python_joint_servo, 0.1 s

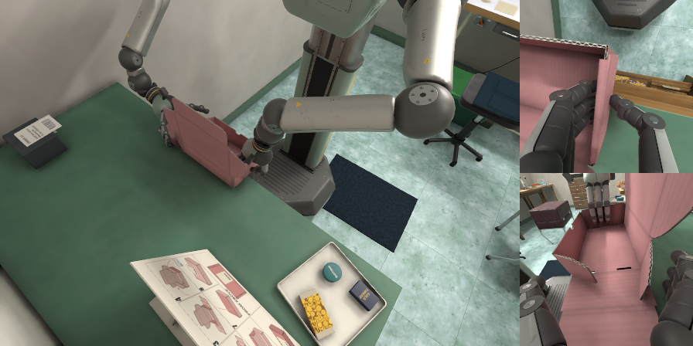R joints 42 51 -75 67 -48 55 98, 471 -208 826, -3 95 -32, 100 3 0, 126, tips 0 -94 132, 23 90 136, 0 90 136, -23 89 137. L joints 78 29 -110 102 -52 -12 71, 451 54 815, 1 -24 -97, -4 97 -24, 6, tips 0 12 143, 23 -10 146, 0 -11 145, -23 -12 146. Torso joints 795. Base. Camera 867 364 1577, -46 -30 -84, -63 78 7
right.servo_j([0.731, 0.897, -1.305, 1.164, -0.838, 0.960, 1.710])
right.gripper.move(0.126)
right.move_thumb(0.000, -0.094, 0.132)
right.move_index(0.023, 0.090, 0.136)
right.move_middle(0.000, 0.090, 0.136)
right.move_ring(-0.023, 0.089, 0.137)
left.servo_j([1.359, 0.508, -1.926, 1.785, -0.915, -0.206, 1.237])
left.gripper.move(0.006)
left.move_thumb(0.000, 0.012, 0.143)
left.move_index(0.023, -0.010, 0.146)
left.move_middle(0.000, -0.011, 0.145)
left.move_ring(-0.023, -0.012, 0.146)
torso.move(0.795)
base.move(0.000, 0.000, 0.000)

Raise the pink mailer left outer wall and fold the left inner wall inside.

right.servo_j([0.741, 0.992, -1.278, 1.305, -0.891, 0.934, 1.729])
right.move_thumb(0.000, -0.093, 0.134)
right.move_ring(-0.023, 0.090, 0.136)
left.servo_j([1.357, 0.508, -1.927, 1.783, -0.914, -0.204, 1.235])
left.gripper.move(0.000)
left.move_thumb(0.000, 0.010, 0.143)
left.move_index(0.023, -0.006, 0.144)
left.move_middle(0.000, -0.008, 0.144)
left.move_ring(-0.023, -0.009, 0.144)
